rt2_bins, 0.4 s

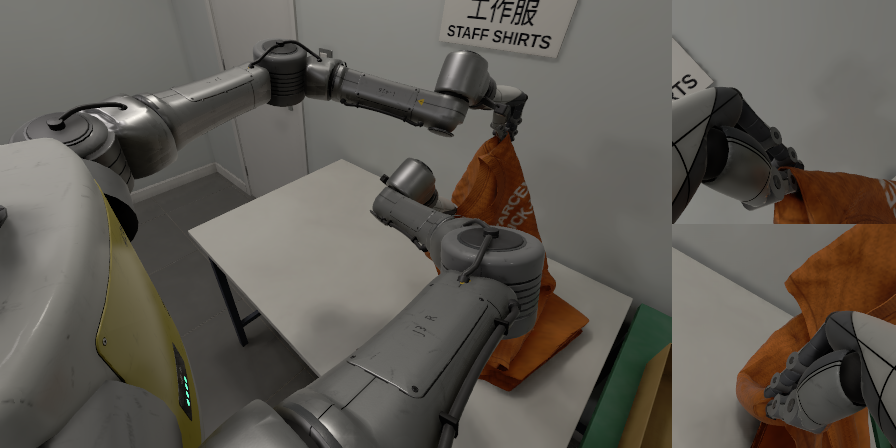R 728 180 232, 0 0 -100, 100 1 0, 0, tips 17 41 135, 26 53 135, 9 55 136, -11 51 132. L 888 155 472, 37 0 -93, -93 -1 -37, 0, tips 17 -43 134, 26 -55 136, 7 -53 136, -11 -51 131. Base. Camera 193 -257 792, 39 67 -63, 86 -51 -2

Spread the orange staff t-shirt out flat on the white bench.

0 128 128 151 128 128 128 255 128 128 128 128 128 128 128 128 128 128 128 128 128 129 151 128 128 128 255 128 128 128 128 128 128 128 128 128 128 128 128 128 128 128
